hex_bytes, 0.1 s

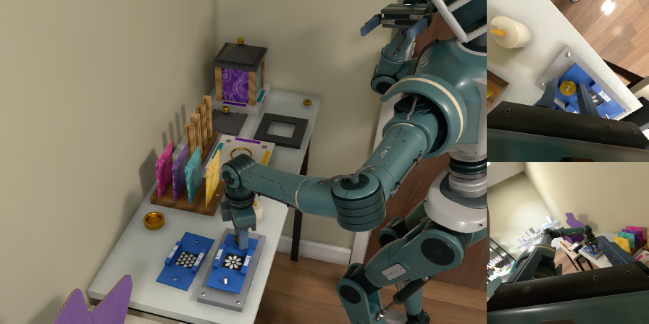R 340 533 1136, -64 7 -76, -73 25 64, 110. L -5 928 845, 1 100 -1, 24 -1 -97, 37. Base. Camera 974, 0 63 77, 100 0 0

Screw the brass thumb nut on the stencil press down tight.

8008008008008008000007F97FC8038037EB524AA6800800800
